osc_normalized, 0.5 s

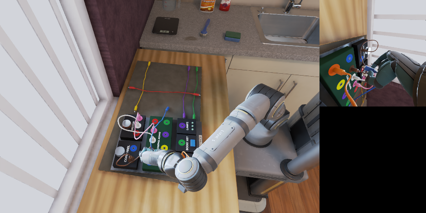R 517 236 1020, 10 -72 -69, 99 13 0, 2, tips 15 27 90, 16 47 91, 6 38 53. Base. Camera 448 507 1623, 9 -61 -79, -99 -14 -1

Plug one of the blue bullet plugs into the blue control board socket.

[0.038, -0.003, -0.211, -0.197, -0.016, 0.011, 1.00, 0.001, -0.005, 0.000, 0.001, 0.006, 0.004, 0.000, 0.000, 0.000, 0.000, 0.000, 0.000]
